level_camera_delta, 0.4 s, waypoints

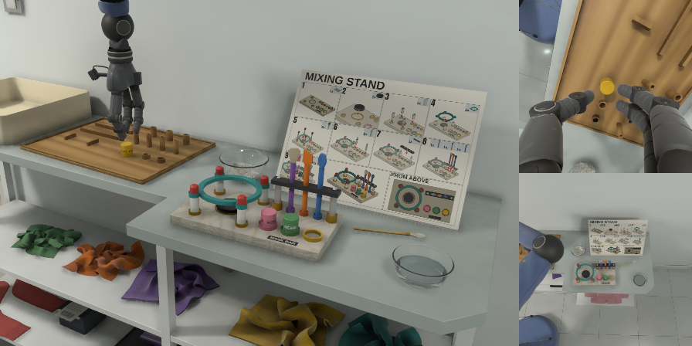R -337 432 1271, 0 100 1, 15 -1 99, 37, tips 0 -30 176, 15 29 178, -15 29 178. Base. Camera 518, 1 40 92, 100 -3 0

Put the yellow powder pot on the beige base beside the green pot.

R495540502500500500501t500500500i500500500m500500500 B500500500
